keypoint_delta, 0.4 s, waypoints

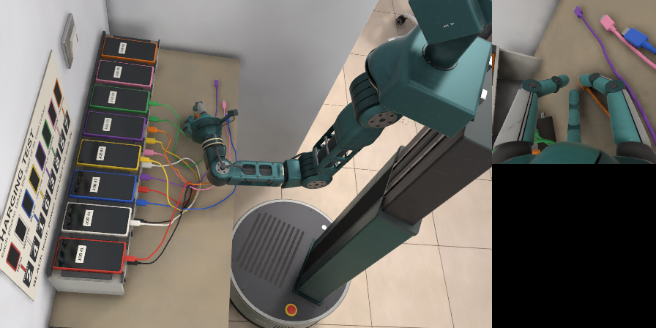R 51 1201 811, -25 54 80, 16 84 -52, 21, tips 0 -19 152, 16 9 152, -16 9 152. Base. Camera 1228, 15 87 47, 99 -17 0

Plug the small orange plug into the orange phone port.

R501502497502506497499493506t500503500i496498500m503498500 B500500500
